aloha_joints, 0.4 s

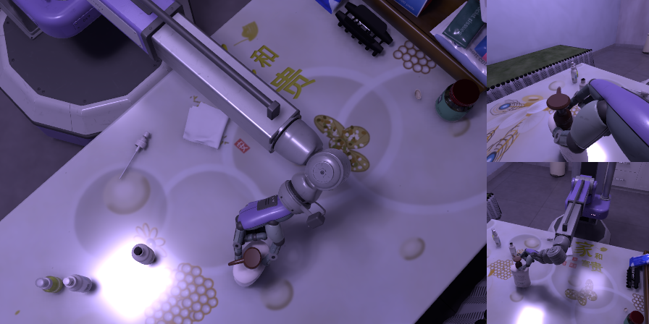R joints -2 93 279 -56 -101 153, 814 -161 173, 44 -57 -69, -79 -61 0, 17, tips 18 21 122, 17 73 123, 7 32 71, -8 28 66, -17 31 57. Torso joints 206. Camera 876 -251 1249, -19 19 -96, 70 71 0
[-0.039, 1.631, 0.279, -0.986, -1.762, 2.677, 0.18, 0.018, 0.021, 0.122, 0.017, 0.073, 0.123, 0.007, 0.032, 0.071, -0.008, 0.028, 0.066, -0.017, 0.031, 0.057, 0.206]

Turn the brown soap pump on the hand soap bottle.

[-0.028, 1.639, 0.206, -0.973, -1.471, 2.469, 0.24, 0.016, 0.018, 0.122, 0.015, 0.077, 0.123, 0.006, 0.036, 0.086, -0.009, 0.031, 0.077, -0.017, 0.030, 0.067, 0.206]
